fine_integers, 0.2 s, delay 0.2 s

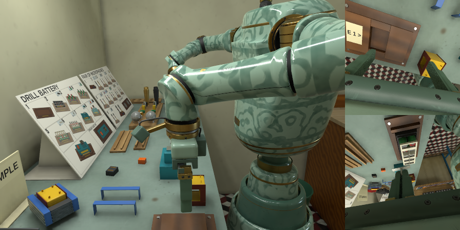R 362 -156 956, 0 66 -75, -100 0 0, 2. L 378 400 901, 0 0 -100, 0 -100 0, 110. Base. Camera 406 857 1198, -2 -96 -29, -100 3 -3
36192,-15621,95554,-17980,17995,6870,232,37825,40044,90074,31415,0,-10,11000,0,0,0

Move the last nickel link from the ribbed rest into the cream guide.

36226,-15681,95529,-17979,17994,6889,0,37849,39993,90083,31422,-1,-9,11000,-1493,4815,-630
